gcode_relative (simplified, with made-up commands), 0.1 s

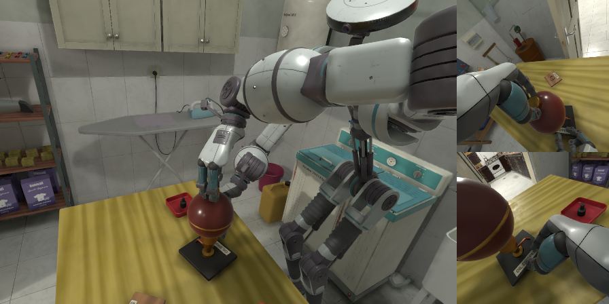R 578 132 35, 19 74 -65, 86 -45 -26, 12, tips 21 35 153, 23 80 154, 9 54 93. L 616 187 248, 0 1 -100, -59 -81 -1, 27, tips 22 -29 153, 30 -78 154, 5 -75 157. Camera 777 709 639, -31 -83 -45, -95 31 9

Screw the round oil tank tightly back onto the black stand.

T1 G91 G1 X0.0 Y0.1 Z0.0 A0.0 B0.0 C0.0 S27.3
T2 G91 G1 X-1.1 Y-0.1 Z0.0 A0.2 B0.2 C-3.9 S11.2
